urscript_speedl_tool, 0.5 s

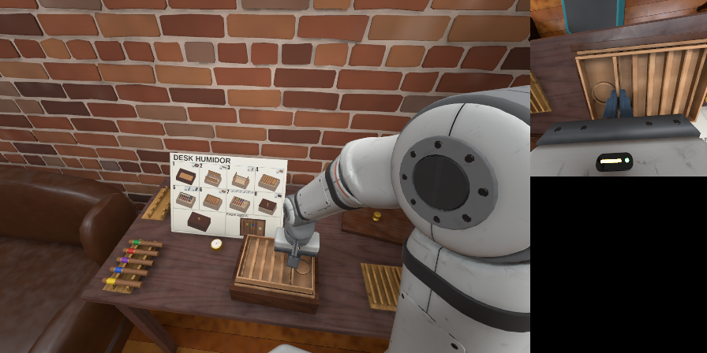R 81 598 341, 0 100 0, -99 0 16, 4. Base. Camera 707, 0 64 77, 100 0 0

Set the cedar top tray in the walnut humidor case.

speedl(in_tool([-0.001, 0.000, 0.058, 0.00, 0.00, 0.00]), a=5)
rq_move(255)
set_base([0.000, 0.000, 0.000])
